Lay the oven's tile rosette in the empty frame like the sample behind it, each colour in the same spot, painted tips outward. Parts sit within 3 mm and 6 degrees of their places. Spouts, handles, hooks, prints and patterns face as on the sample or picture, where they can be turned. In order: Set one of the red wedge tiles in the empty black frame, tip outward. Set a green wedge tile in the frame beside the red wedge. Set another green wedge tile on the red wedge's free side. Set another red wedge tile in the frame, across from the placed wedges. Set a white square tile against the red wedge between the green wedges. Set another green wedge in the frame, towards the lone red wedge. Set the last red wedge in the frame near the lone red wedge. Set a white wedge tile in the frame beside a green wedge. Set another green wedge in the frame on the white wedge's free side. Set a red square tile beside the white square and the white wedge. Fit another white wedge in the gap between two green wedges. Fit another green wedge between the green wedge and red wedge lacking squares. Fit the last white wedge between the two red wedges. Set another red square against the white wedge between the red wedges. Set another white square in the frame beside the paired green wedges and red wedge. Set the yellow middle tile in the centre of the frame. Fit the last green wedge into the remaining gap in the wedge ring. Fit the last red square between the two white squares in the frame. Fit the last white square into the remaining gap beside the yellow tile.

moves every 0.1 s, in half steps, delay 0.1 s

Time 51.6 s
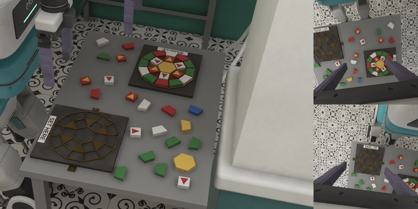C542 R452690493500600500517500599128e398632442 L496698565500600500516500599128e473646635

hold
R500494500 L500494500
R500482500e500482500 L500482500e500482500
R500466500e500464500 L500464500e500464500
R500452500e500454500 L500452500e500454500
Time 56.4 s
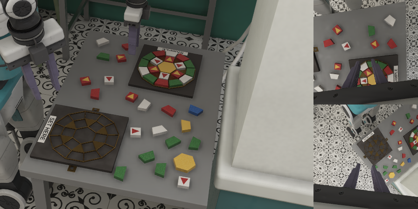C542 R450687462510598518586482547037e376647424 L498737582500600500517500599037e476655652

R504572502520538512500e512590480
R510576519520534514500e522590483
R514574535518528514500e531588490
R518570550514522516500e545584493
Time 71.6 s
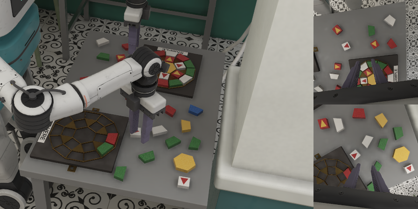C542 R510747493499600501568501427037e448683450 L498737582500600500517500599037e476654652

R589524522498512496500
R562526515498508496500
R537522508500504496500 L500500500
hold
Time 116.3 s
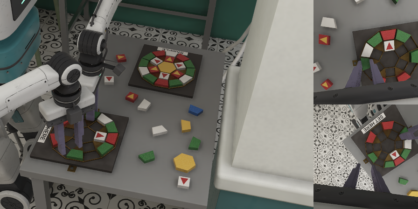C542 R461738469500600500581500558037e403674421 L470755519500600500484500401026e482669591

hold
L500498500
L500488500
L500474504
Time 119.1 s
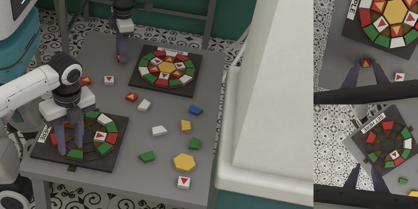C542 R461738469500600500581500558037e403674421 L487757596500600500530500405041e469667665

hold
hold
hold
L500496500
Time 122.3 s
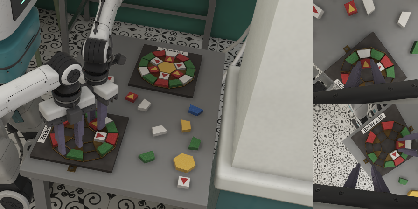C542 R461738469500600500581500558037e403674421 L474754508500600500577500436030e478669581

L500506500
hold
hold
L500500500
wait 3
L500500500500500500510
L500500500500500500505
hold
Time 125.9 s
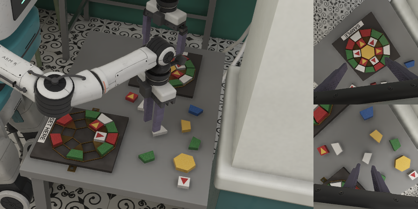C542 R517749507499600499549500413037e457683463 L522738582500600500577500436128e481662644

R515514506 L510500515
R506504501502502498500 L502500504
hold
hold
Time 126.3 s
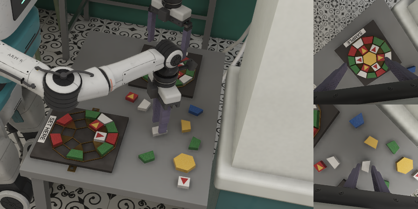C542 R521753510499600500538500408037e459685468 L525738587500600500577500436128e480662646

R500512500
R498522500
R498522500
R500516500500500500483
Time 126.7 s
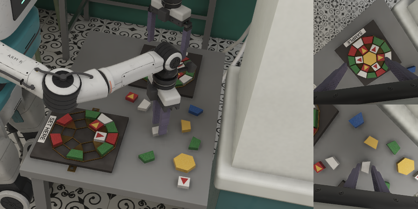C542 R521755510500600500538500408037e459686468 L525737586500600500577500436128e480662646

hold
R500502500
hold
hold
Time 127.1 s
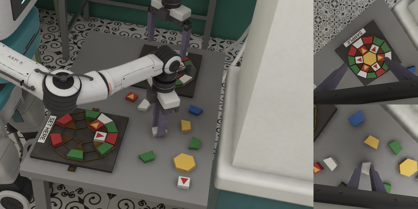C542 R521757510500600500538500408026e458687468 L525737586500600500577500436128e480662646

hold
R500498500500500500491
R500482500
R498466498
R482454488
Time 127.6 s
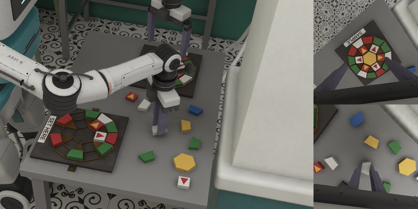C542 R521754510500600500538500408026e458685467 L525737586500600500577500436128e480662646

R461454474
R435468459500502500500
R415488447
R404498441500502502500
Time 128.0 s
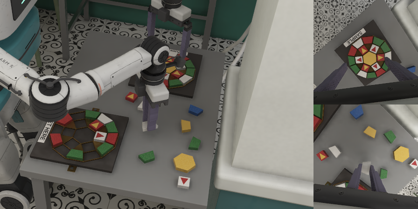C542 R508747501501600500537499407026e450684452 L525737586500600500577500436128e480662646

R402500439
R400504437500502504500
R402506439
R411508444500502502500
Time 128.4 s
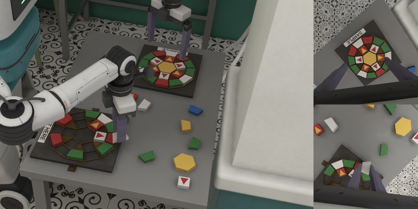C542 R489747490501600500536500407026e438684439 L525737586500600500577500436128e480662646

R422512453500502502500
R444514466
R463514478
R482510488498502502500
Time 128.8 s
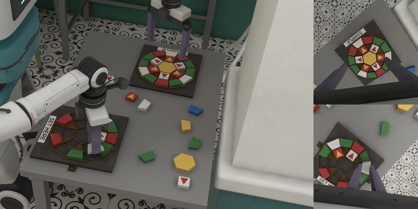C542 R475749481501600500535500406026e422683428 L525737586500600500577500436128e480662646

hold
hold
hold
R500510500
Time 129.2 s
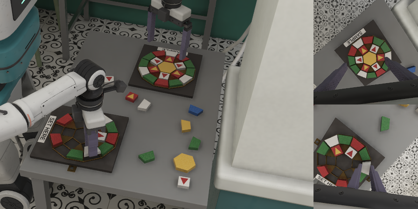C542 R473750480500600500535500406026e420683427 L525737586500600500577500436128e480662646

R500520500
R500524500
R500518500
R500510500
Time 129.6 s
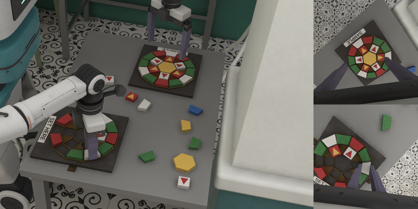C542 R473754480500600500534500406026e420685428 L525737586500600500577500436128e480662646

hold
hold
R500500500
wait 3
R500500500500500500510
R500500500500500500507
hold
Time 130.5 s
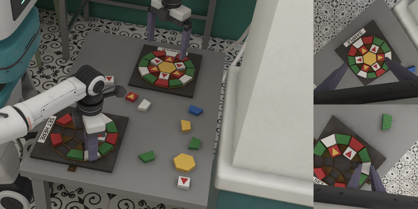C542 R473755480500600500535500406026e419685428 L525737586500600500577500436128e480662646

hold
hold
R500492500
R502480500
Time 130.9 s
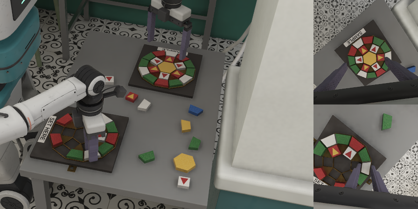C542 R473754480500600500535500406033e419685428 L525737586500600500577500436128e480662646

R516466502500498500500
R537460504500496500504
R565472504500494500500
R587490506500494500500
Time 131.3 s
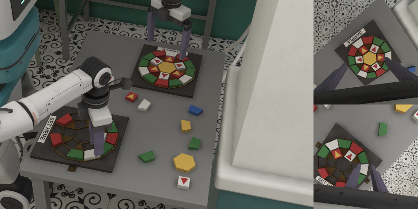C542 R481747480500600500537500407033e425683430 L525737586500600500577500436128e480662646

R599502506500492500500
R604508508500492500500
R597514507500492498500
R587518506500494498500
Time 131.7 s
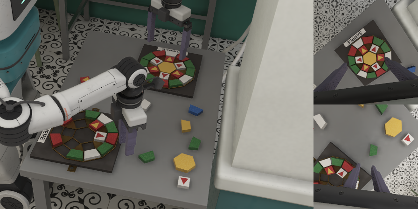C542 R500748482499600500542501409037e437684438 L525737586500600500577500436128e480662646

R565522504500496498500
R545524503500496496500
R524518499
hold
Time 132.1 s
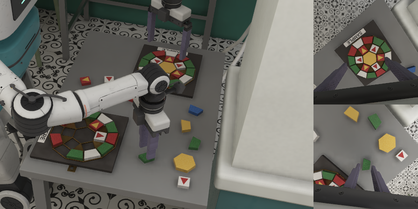C542 R513753483500600500545500411037e446686448 L525737586500600500577500436128e480662646

hold
hold
R500512502
R500524502
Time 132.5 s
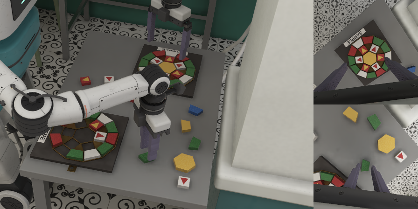C542 R513753483501600500545500411037e446686448 L525737586500600500577500436128e480662646

R500524502
R500516500500502500483
R500508500
hold
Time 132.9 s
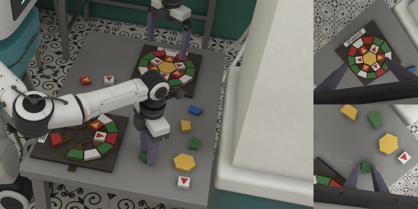C542 R513757483500600500544500410037e446687448 L525737586500600500577500436128e480662646

hold
R500496500
R500482500
R498466500500496500500
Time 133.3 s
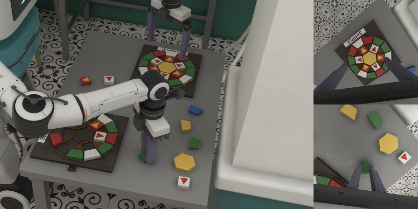C542 R513756483500600500544500410026e446687448 L525737586500600500577500436128e480662646

R482454500500480500490
R460454501498462502500
R434470500498438502500
R413486500500418502500
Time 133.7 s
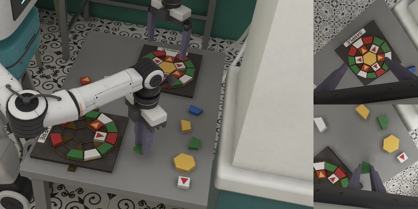C542 R507748483501600499562499421026e444684445 L525737586500600500577500436128e480662646

R401498499500408502500
R397500500500404502500
R398502502500404502500
R398502502500404504500
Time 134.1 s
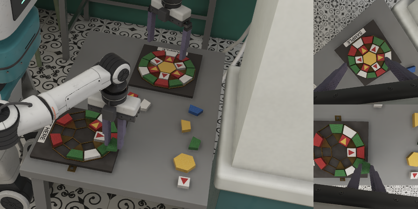C542 R483747483502600499599498488026e428682432 L525737586500600500577500436128e480662646

R398504502500402504500e440488467
R402506501500404502500e438484469
R409508501500414502500
R422510501500426502500
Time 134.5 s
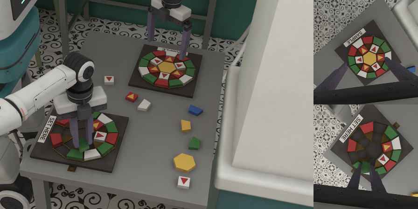C542 R465748483501600500588499548026e418680426 L525737586500600500577500436128e480662646

R442514501500444502500
R464514500500464502500
R482508500500482502500
hold
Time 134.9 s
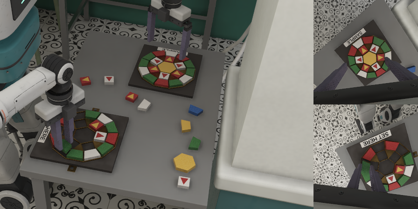C542 R453750483500600500564500577026e409680423 L525737586500600500577500436128e480662646

hold
hold
R502510500
R502520500
R502524500
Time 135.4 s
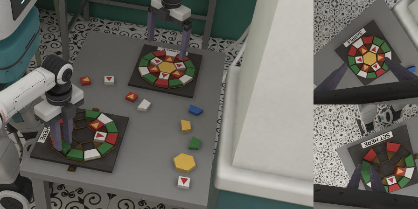C542 R453751483500600500564500577026e408680423 L525737586500600500577500436128e480662646

R502518500
R502510500500500498500
hold
hold
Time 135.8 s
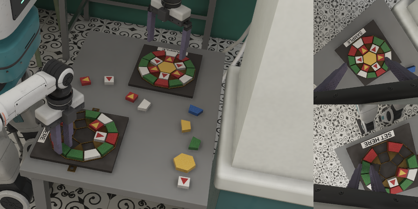C542 R453754483500600500564500577026e409681423 L525737586500600500577500436128e480661646

hold
R500500500500500500500
hold
hold
hold
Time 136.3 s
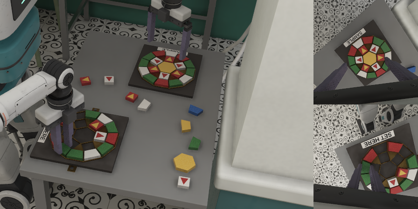C542 R453754483499600500564500577026e409681423 L525738586500600500577500436128e480662646

R502500500500500500510
R502500500500500500507
hold
hold
R500500500
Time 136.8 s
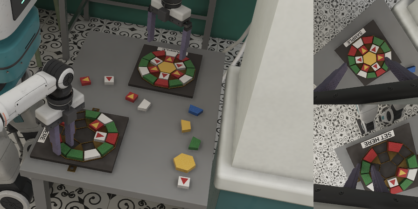C542 R453754483500600500564500577035e409681423 L525737586500600500577500436128e480662646

R500494500
R500486500500502498500
R514472513500510498500
R532462533500522500504
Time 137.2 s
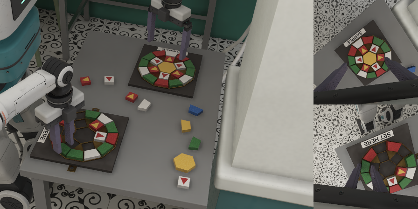C542 R454752483500600500565500576033e409680423 L525737586500600500577500436128e480662646

R559472556500538502500
R579490573500552500500
R590500584500560500500
R593500590500564500500
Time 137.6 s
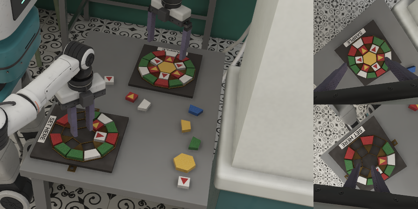C542 R468747496500600500585500552037e426683430 L525737586500600500577500436128e480662646

R595500592500566498500
R595500590500564498500
R595502590502564498500
R595504590502564498500
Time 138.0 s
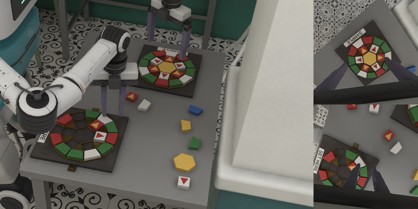C542 R491747519499600500600501500037e452686455 L525737586500600500577500436128e480661646

R588510582500560496500
R579518571500552496500
R561526553502540496500
R540526534502526496500
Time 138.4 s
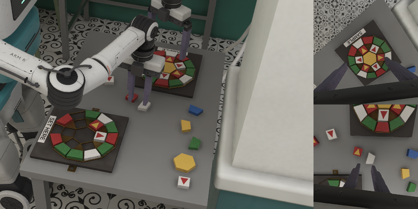C542 R506750533499600499594501465037e460687472 L525737586500600500577500436128e480662646

R522518516500514498500
hold
hold
R502502498
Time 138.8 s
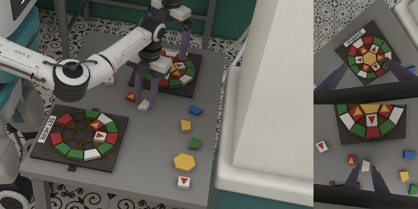C542 R509753537499600499590500457037e462688479 L525737586500600500577500436128e480662646

hold
hold
R500510500
R500522498
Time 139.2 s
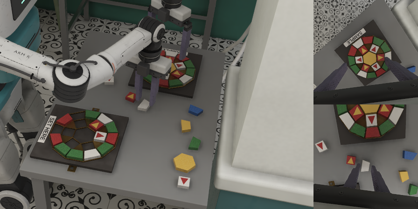C542 R510754537500600499590500457037e462688479 L525737586500600500577500436128e480662646

R500524498
R500518500502500500483
R500510500
hold
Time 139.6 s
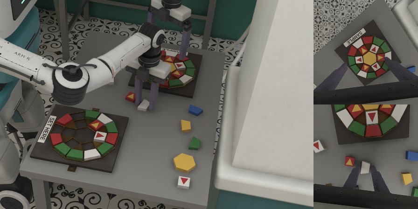C542 R510758536500600500590500457037e461690479 L525737586500600500577500436128e480662646

hold
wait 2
R500498500500500500491
R500486500
R498468500
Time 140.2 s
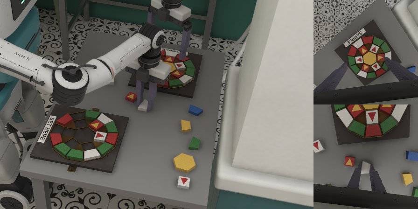C542 R510758536500600500590500457026e461690479 L525737586500600500577500436128e480662646

R483456492500498500500
R463452480498494500500
R436466465498492500500
R412484454500490500500
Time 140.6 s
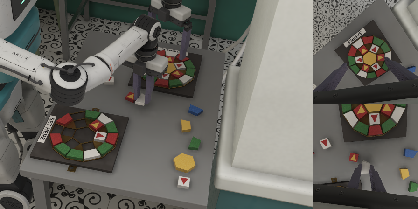C542 R504748534501600500591499459026e459687470 L525737586500600500577500436128e480662646

R397496444500488502500
R393500442500486504500
R391502442500486504500
R391502442498486502500
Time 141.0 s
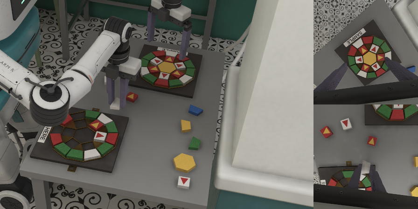C542 R482747522501600500595499468026e448688451 L525737586500600500577500436128e480662646

R391502442498486502500
R393504442498486504500
R401508447500488504500
R412512454500490502500
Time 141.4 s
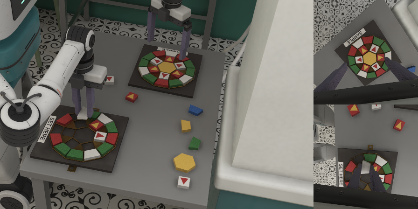C542 R462747511501600500597499477026e437688440 L525737586500600500577500436128e480662646

R434514465500492502500
R457514477498494502500
R478510486
R491504495
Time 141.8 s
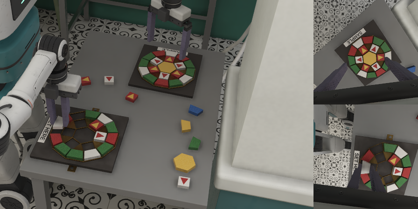C542 R447750502500600500599499483026e424688431 L525737586500600500577500436128e480662646

hold
hold
R502510500
R500522500
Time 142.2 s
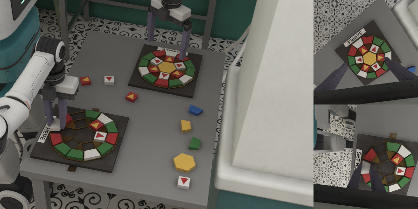C542 R446751502500600499599500483026e424689431 L525737586500600500577500436128e480662646

R500524500
R500518500502500500500
hold
R500502500
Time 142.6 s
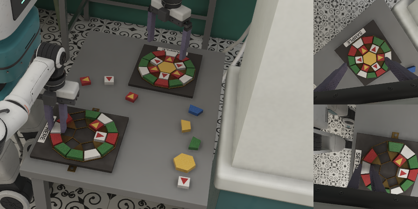C542 R446755502500600500599500483026e423690431 L525737586500600500577500436128e480662646

hold
hold
R500500500
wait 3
R500500500500500500510
R500500500500500500507
hold
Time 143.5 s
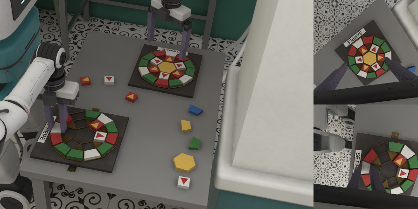C542 R446755502500600500599500483036e423690431 L525737586500600500577500436128e480662646

hold
R500496500
R500486500
R507472505
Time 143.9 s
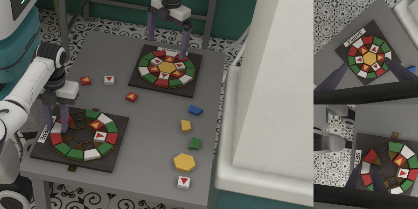C542 R446754502500600500599500483033e423690431 L525737586500600500577500436128e480662646

R522464518500504500500
R542466535500508500508
R565480553500510500500
R580494565500512500500
